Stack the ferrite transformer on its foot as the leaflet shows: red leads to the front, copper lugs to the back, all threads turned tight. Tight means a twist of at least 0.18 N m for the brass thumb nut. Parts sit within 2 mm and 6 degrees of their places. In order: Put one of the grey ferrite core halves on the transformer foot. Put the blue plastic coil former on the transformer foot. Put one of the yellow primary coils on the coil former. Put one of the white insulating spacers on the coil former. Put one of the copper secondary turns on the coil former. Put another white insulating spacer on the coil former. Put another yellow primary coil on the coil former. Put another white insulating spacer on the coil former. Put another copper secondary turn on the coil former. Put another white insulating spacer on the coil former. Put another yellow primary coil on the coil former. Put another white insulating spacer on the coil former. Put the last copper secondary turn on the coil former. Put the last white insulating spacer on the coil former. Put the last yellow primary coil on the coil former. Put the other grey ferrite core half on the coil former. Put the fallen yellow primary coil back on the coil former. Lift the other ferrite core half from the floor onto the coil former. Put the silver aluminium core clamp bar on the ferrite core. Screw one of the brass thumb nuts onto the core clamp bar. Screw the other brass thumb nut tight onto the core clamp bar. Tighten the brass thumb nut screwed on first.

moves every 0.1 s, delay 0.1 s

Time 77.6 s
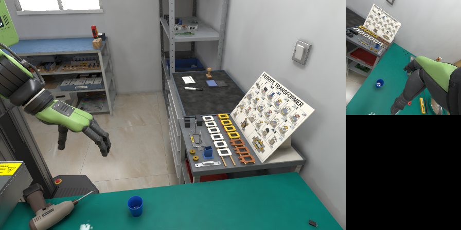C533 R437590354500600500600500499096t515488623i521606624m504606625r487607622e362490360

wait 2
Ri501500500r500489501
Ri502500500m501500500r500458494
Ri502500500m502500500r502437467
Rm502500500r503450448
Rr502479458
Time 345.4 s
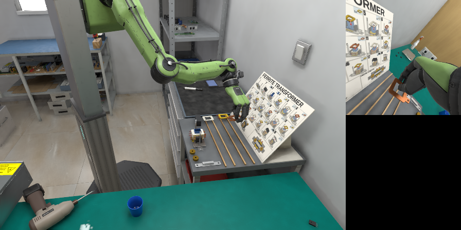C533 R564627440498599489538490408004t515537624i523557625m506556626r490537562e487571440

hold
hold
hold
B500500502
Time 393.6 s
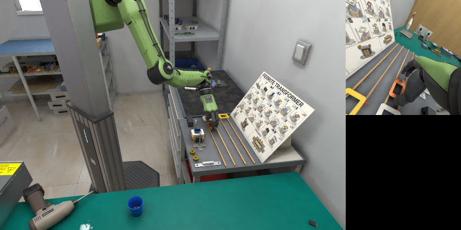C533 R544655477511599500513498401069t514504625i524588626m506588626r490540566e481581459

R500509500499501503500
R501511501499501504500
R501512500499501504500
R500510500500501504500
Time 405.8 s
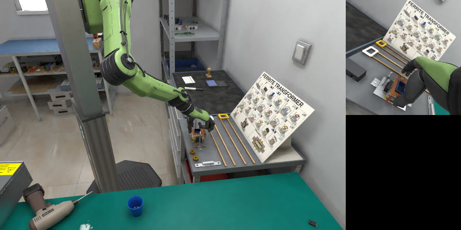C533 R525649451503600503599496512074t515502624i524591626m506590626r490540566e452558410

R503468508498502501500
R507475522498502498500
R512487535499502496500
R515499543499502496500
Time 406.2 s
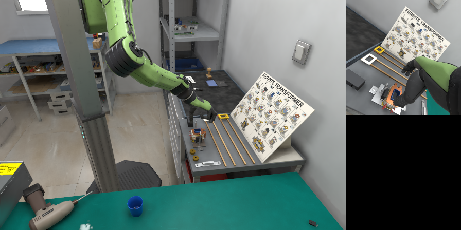C533 R528637458504600501599496510073t515502624i524591626m506591626r490540566e457555409

R516508545498502498500
R518512546
R519513545500500501500
R519514544501499502500
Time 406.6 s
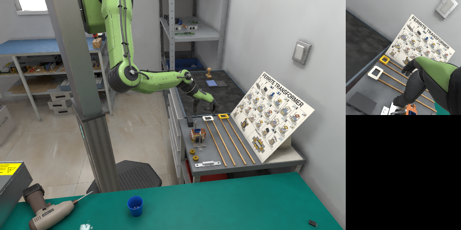C533 R535640477507600499599493507073t515502624i524591626m506591625r490540566e453579431

R517516541501498503500
R513521533501497503500
R508525523502497502500
R504521512
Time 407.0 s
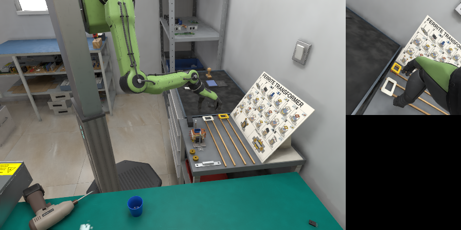C533 R541649493502600500599498511073t515502624i524591626m506591625r490540566e456588450

R502514503
R500508500500499500500
R500504500
R500501500
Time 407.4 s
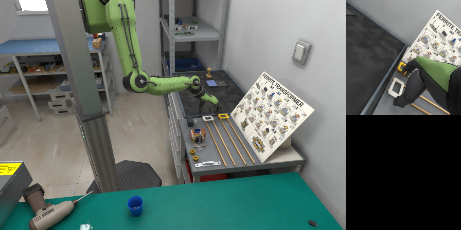C533 R542655495502600501599498512073t515502624i524591626m506591626r490540566e456589452

hold
hold
hold
Rt500506500i500497499m500495499
Rm500495499
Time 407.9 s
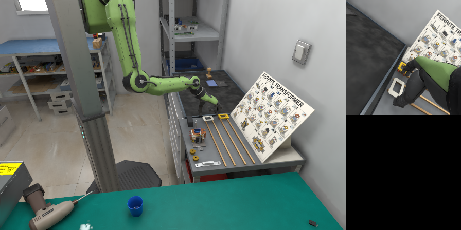C533 R542655495502600501599498512071t515504624i524590626m506589625r490540566e456589452

Rt500506500i500496500m500495500
Rm500499500
Rt500507500i499496500m500497500r500500499
Rt500502500i500499500m500499500r499500500
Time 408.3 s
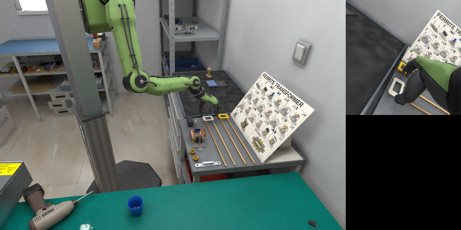C533 R542655495502600501599498512060t515510624i524586626m506585625r490540566e456589452

R500504500t500499500i500499500
R500511500501501500500r500500501
R500515500502501500500i500499500
R500515500
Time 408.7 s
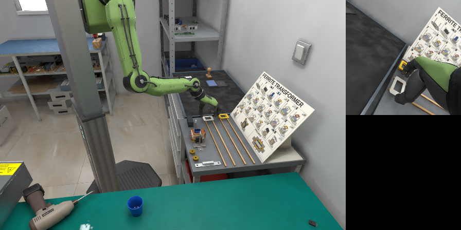C533 R542659495501600503599498512060t515510624i524585625m506584625r490540566e457589453

R500511500501500500500
R500506500
hold
hold
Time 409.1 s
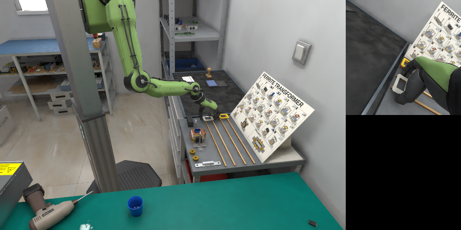C533 R542662495501600504599498512059t515510624i524584625m506584625r490540566e457590455

hold
Rt500505500i500495500m500495500
hold
Rt500505500i500495500m500495500
Rt500501500i500499500m500500501
Rt500505500i500498500m500498500r500500499
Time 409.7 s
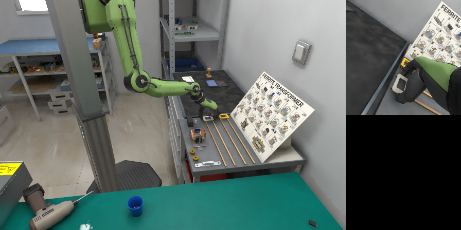C533 R542662495501600504599498512054t515512624i524581626m506581626r490540566e457590455

Rt501510499i499496499m500496499r500500497
hold
Ri500495500m500495499r500500497
Ri500495500r500500497
Rr500500497
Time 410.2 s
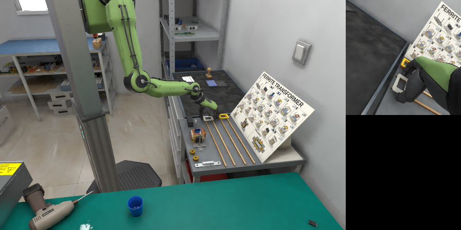C533 R542662495501600504599498512052t515513624i524580625m506580625r490540563e457590455

Rt500509499r500500497
Rr500499500
hold
hold
Rr500499501
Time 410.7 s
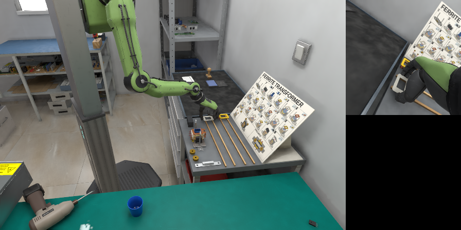C533 R542662495501600504599498512052t515513624i524580625m506580625r490538562e457590455

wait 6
R500491500
R499482499499500499500
R496473493499501499500
R492469484499503499500
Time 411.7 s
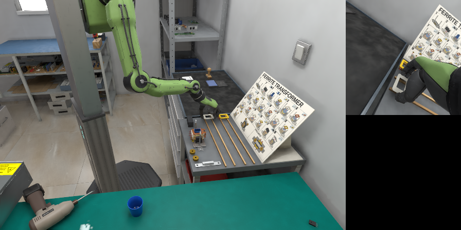C533 R542657494502600503599497511052t515513624i524580625m506580625r490538562e456588451

R487471472498503498500
R483476463498503498500
R481479458498502498500
R481481457499501498500
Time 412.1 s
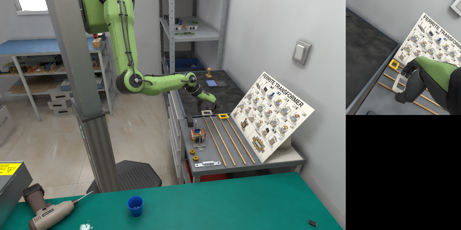C533 R536645481505600500600495507052t515513624i524580625m506580625r490538562e452579431

R481482458
R481483458500498501500
R481488457500497503500
R482496460501497506500
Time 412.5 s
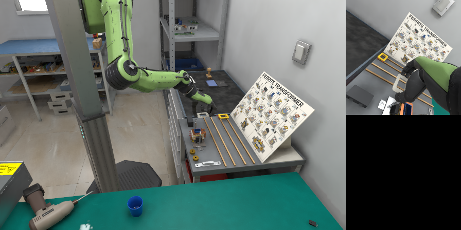C533 R528637462506600500599494509052t515513624i524580625m506580625r490538562e456555408

R487512471502498505500
R492525482502498502500
R495524492
R497516498500499499500
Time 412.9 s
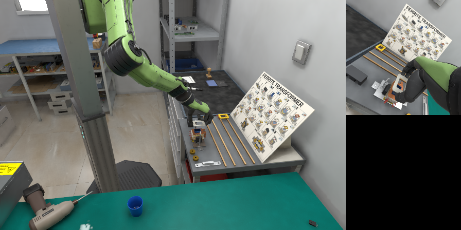C533 R523643451500600503599499512052t515513624i524580625m506580625r490538562e455551406

R500508500
R501504500
R501502501
hold
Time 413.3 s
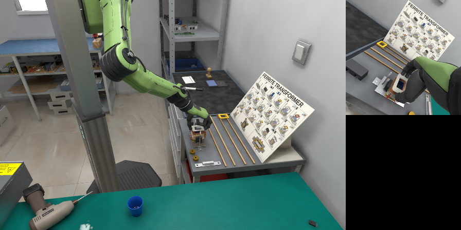C533 R523647451501600503599498512052t515513624i524580625m506580625r490538562e453554408

hold
hold
R500502499501500500500
R500504498502501500500
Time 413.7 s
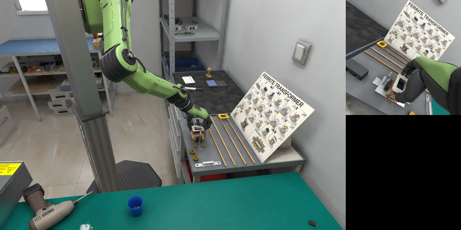C533 R523647451501600503599498512052t515513624i524580625m506580625r490538562e453555408

R499504499
hold
R500501500
R500501500
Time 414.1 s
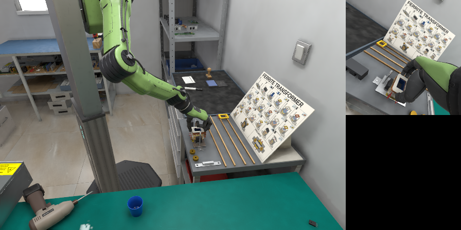C533 R523648451501600504599498511052t515513624i524580625m506580625r490538562e452555408

R500502500
R500503500
hold
Rm500497500r500499501
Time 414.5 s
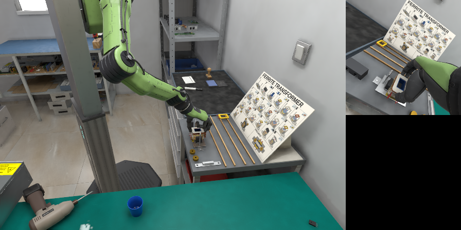C533 R523649451502600504599498511052t515513624i524580625m506580625r490538562e452556409

hold
hold
Rr500499501
hold
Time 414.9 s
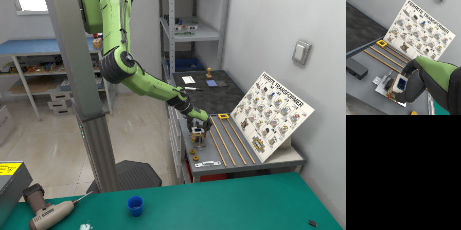C533 R523649451502600504599498511052t515513624i524580625m507581625r490537562e452557409

Rt500505500i500497500m500498500
Rt500501500i500499500m500499500r500501499
Rt500499500i500501500m500501500
Rt500498500i500503500m500503500
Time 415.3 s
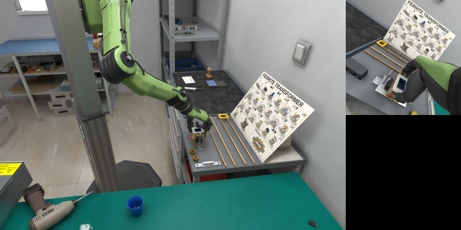C533 R523649451502600504599498511053t515512624i524581625m507581625r490537563e452557409

Rt500496500i500504500m500505500
Rt500495500i500505500m500505500r500500501
Ri500503500m500505500r500501502
Rr500502503
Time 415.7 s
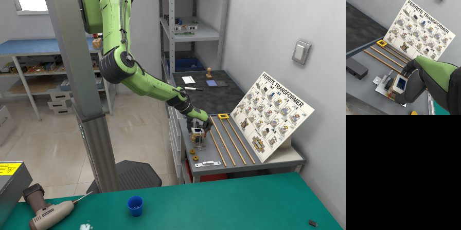C533 R523649451502600504599498511063t514508624i524586625m507586625r490538563e452557409

R500496500t501500500
R500488500
R502478502499500501500m500499500r500501501
R505468506498501501500
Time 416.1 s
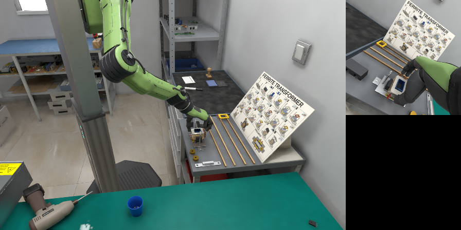C533 R523647451501600504599498511065t515507624i524586625m507588625r490539565e453554408

R511469515497503499500
R520481527497504494500
R528494536497504493500
R531504540497504494500
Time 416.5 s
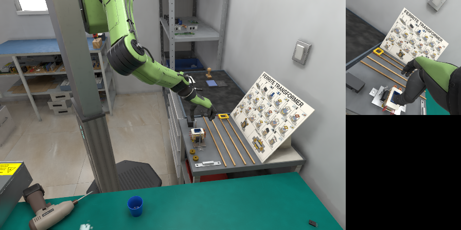C533 R530635459506600500600494507064t515507624i524586625m507587625r490540566e457557410

R533509540497503497500
R535510540498502500500
R536510540499502501500
R535509539500500502500
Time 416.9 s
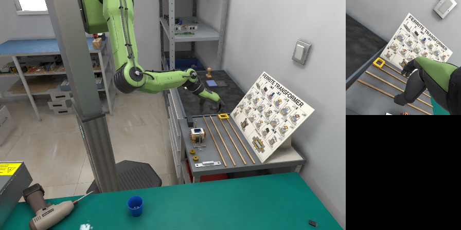C533 R544639476508600496600492503064t515507624i524586625m507587625r490540566e459580435

R534509538500499502500
R533511537500498503500
R530515534501497502500
R525521527501496502500
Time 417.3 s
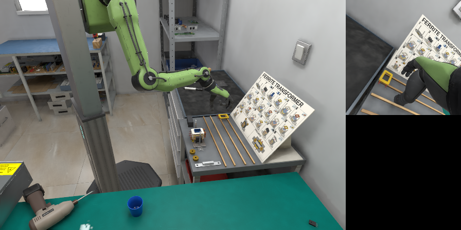C533 R558644493504600496600496505064t515507624i524586625m507587625r490540566e470587457

R517523518501497501500
R507519507
R501512500501499500500
R499506499
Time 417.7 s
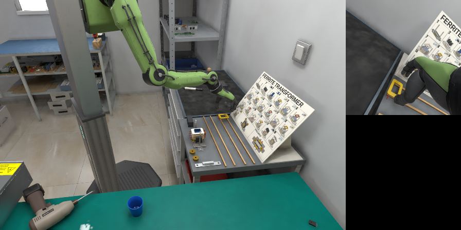C533 R564653499502600497600498509064t515507624i524586625m507587625r490540566e475587466

R500503500500500500500
hold
hold
hold
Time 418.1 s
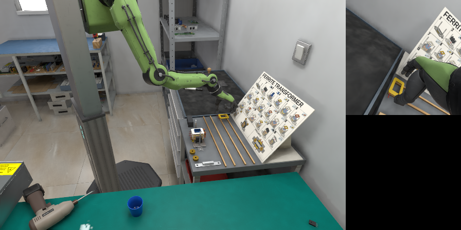C533 R564655499502600498600498509064t515507624i524586625m507587625r490540566e475587466

hold
hold
R497507499
R495514499501499500500
